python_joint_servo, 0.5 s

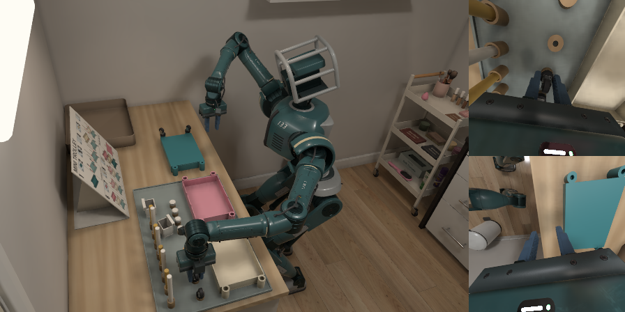R joints 142 33 -124 115 -52 73 -43, 371 -127 149, 1 0 -100, 95 30 1, 36. L joints 88 62 -83 58 -93 93 -85, 515 532 33, 1 0 -100, -99 -16 -1, 25. Torso joints 249. Base. Camera 589 1209 1049, -19 -77 -61, -98 19 7
right.servo_j([2.471, 0.569, -2.162, 2.015, -0.913, 1.279, -0.754])
right.gripper.move(0.036)
left.servo_j([1.540, 1.075, -1.451, 1.007, -1.627, 1.628, -1.481])
left.gripper.move(0.025)
torso.move(0.249)
base.move(0.000, 0.000, 0.000)

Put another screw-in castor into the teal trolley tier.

left.servo_j([1.627, 1.057, -1.424, 1.061, -1.638, 1.742, -1.269])
left.gripper.move(0.000)
